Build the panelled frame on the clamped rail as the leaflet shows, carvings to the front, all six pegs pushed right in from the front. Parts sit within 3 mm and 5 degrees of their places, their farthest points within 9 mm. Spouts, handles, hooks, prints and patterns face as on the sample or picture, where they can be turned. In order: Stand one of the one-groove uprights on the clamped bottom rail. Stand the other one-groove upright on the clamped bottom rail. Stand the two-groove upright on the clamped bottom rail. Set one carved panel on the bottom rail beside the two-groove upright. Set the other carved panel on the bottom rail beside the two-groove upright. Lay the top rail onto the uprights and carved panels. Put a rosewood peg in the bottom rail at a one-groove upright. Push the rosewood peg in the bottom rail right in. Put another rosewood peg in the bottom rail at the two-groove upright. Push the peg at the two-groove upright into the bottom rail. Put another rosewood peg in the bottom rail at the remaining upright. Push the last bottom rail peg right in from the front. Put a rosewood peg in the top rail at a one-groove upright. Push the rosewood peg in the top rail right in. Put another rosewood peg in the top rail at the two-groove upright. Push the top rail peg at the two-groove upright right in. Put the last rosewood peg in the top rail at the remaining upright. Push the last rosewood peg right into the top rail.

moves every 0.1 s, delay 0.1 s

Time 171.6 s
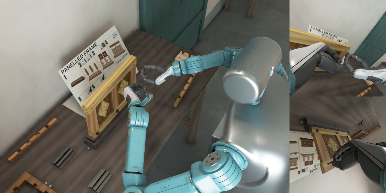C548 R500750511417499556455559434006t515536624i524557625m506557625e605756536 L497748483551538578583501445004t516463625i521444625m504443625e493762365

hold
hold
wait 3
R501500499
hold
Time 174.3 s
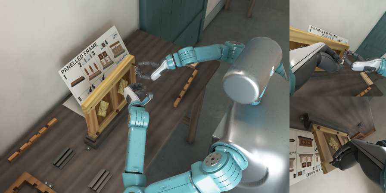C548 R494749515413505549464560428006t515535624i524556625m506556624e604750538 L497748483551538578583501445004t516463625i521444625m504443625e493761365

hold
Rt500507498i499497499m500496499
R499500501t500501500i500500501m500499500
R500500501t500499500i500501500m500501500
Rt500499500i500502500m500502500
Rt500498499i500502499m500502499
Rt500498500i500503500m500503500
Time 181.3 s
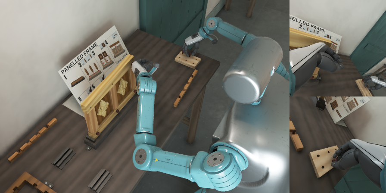C548 R565800592500600500400500505012t515533625i524559625m506560626e635747541 L505752524550537578585497447004t516463625i521444625m504445625e502760405

Rt500503500i500499500m500498500 L492501501
Rt501507498i500497499m500497499
Rt501509497i499495498m500496498 Lm500493502
Rt500506498i499497499m500497499
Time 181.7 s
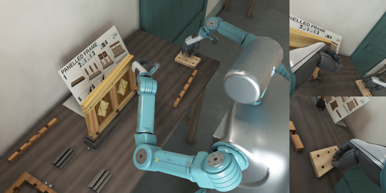C548 R565799592500600500400500505009t515535624i524558625m507559625e635747541 L504752524549537579585497448003t516463625i521444625m504445625e503761406

hold
R498502501t500504499 Lm500493502
Lm500492502
hold
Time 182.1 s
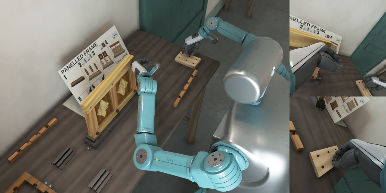C548 R565800592500600500400500505008t515535624i524558625m507559625e635747541 L504752524549537579586497448003t516463625i521444625m504445625e503761406

Rt500503499
hold
Ri500498499m500498499
Ri500499500 Lm500492502
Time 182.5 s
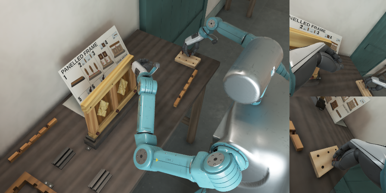C548 R565800592500600500400500505009t515535624i523557625m507559625e635747541 L504752524549537579586497448004t516463625i521444625m504444625e503761406

hold
hold
hold
hold
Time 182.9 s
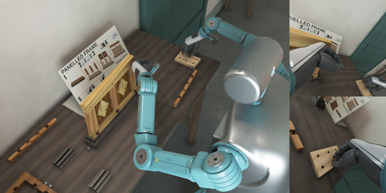C548 R565800592500600500400500505009t515535624i524558625m507559625e635747541 L504752524549537579586497448004t516463625i521444625m504444625e503761406

hold
R499491501t501505499i500498499m499497499 L500500496m500493501
R498482501t501510497i499495498m499495498 L509500491
R498476499502498501500t502515495i498493497m499492496 L517500483
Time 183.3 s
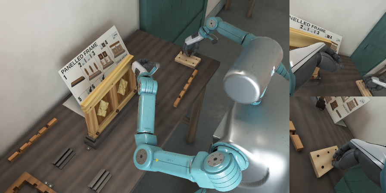C548 R565799593500600500400500505009t515535624i524558625m507559625e635747541 L505752524549537579586497449006t516463625i521444625m504441626e503761405

R499475496505496502500t502516495 L519498475m500503499e496509481
R496476492509493503500i499493498 L506496464m500506499e489506470
R490479487512490504500 L489497455m500506499e484503459
R485481480514489504500t501514495 L477497452
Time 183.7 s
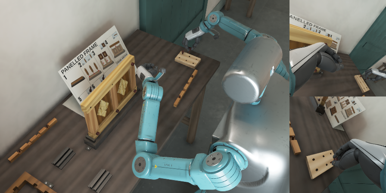C548 R564788591498600507400498500006t516537624i523557625m506558624e639743542 L510751514550538578585497447006t516463625i521444625m504440626e501765397

R482483476515489504500 L472496452
R480487472515489505500 L470495453
R478489470514488505500 L469496454
R476491467514488504500 L469496454e490484450
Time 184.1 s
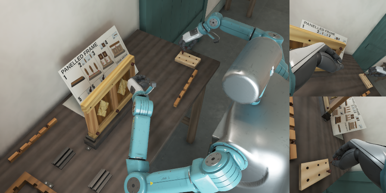C548 R556781583489595528402494482006t516537624i524557625m506558624e646740541 L499750494550538578585497447004t516463625i521444625m504443625e495764377

R475492466514489504500 L471496453e493481449
R475493464514489504500 L472496452
R475492464514488504500 L474496452
R474493463515488504500 L476496453
